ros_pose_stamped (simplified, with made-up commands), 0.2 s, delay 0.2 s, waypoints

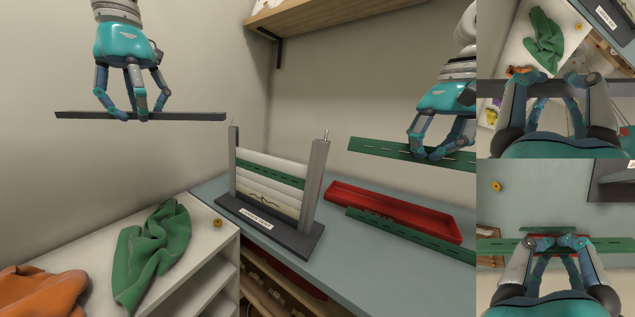R 384 -449 263, 2 1 -100, 99 -15 2, 11, tips 0 -12 123, 12 0 122, 0 13 123, -13 0 122. L 494 94 337, 0 -1 -100, 44 -90 1, 36, tips 0 25 122, 25 0 122, 0 -25 122, -24 0 122. Base. Head -12 21. Camera 167 -19 365, 91 -19 -36, -20 -98 0
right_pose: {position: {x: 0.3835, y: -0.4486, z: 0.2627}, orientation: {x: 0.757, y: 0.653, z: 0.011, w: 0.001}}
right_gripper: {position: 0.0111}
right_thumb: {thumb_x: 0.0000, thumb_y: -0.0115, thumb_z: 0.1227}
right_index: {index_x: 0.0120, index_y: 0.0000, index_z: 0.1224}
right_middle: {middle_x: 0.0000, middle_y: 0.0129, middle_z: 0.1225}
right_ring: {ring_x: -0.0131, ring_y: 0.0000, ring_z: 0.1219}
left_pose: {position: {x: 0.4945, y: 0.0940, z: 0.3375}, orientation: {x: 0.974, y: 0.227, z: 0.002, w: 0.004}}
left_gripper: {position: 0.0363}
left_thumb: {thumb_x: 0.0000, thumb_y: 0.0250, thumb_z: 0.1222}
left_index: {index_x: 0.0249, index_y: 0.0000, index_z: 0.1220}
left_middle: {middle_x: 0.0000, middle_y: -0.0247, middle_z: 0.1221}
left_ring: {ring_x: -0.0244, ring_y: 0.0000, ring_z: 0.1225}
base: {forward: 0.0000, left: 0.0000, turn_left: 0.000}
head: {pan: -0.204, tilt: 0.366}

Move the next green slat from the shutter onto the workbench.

right_pose: {position: {x: 0.3842, y: -0.4754, z: 0.1686}, orientation: {x: 0.760, y: 0.650, z: 0.007, w: -0.002}}
right_gripper: {position: 0.0000}
right_thumb: {thumb_x: 0.0000, thumb_y: 0.0073, thumb_z: 0.1109}
right_index: {index_x: -0.0140, index_y: 0.0000, index_z: 0.1044}
right_middle: {middle_x: 0.0000, middle_y: -0.0141, middle_z: 0.1039}
right_ring: {ring_x: 0.0118, ring_y: 0.0000, ring_z: 0.1048}
left_pose: {position: {x: 0.4944, y: 0.0945, z: 0.3379}, orientation: {x: 0.974, y: 0.228, z: 0.003, w: 0.000}}
left_gripper: {position: 0.0217}
left_thumb: {thumb_x: 0.0000, thumb_y: 0.0045, thumb_z: 0.1119}
left_index: {index_x: -0.0031, index_y: 0.0040, index_z: 0.1069}
left_middle: {middle_x: -0.0020, middle_y: 0.0033, middle_z: 0.1071}
left_ring: {ring_x: 0.0056, ring_y: 0.0040, ring_z: 0.1055}
base: {forward: 0.0001, left: 0.0001, turn_left: -0.001}
head: {pan: -0.208, tilt: 0.366}
